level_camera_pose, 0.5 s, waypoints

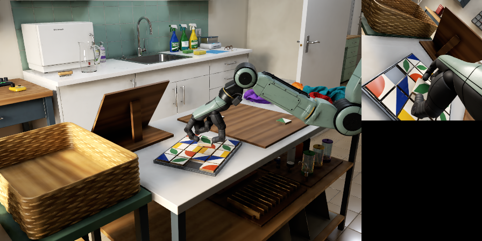R 75 431 1025, 1 100 0, -96 1 29, 26, tips 22 25 129, 22 86 131, 8 54 76, -13 52 67. Base. Camera 488, -1 32 95, 100 2 0
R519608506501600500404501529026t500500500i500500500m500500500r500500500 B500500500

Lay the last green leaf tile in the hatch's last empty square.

R508613488500600500411500546010t500506498i501492497
